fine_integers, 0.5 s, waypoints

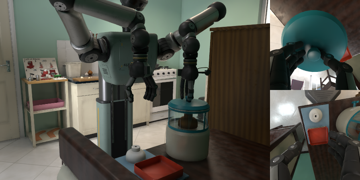R 409 -147 1052, 0 0 -100, 0 100 0, 64, tips 0 -42 145, 23 40 146, 0 40 146, -23 40 146. L 424 108 1026, 0 0 -100, 83 -56 0, 34, tips 0 20 145, 23 -36 146, 0 -31 147, -23 -36 146. Base. Camera 1180 -646 1252, -84 51 -18, 52 85 0
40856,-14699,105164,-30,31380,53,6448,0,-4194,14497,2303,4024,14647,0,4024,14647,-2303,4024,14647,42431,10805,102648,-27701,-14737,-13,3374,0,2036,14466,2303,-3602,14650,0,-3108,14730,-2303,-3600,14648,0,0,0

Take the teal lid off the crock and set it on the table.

40815,-14675,105203,-10,31427,-29,6498,0,-4161,14520,2303,4063,14649,0,4063,14649,-2303,4063,14649,42384,10993,102489,-27763,-14754,56,3728,0,2704,14794,2303,-3588,14686,0,-2786,14731,-2303,-3587,14686,-31,-30,2
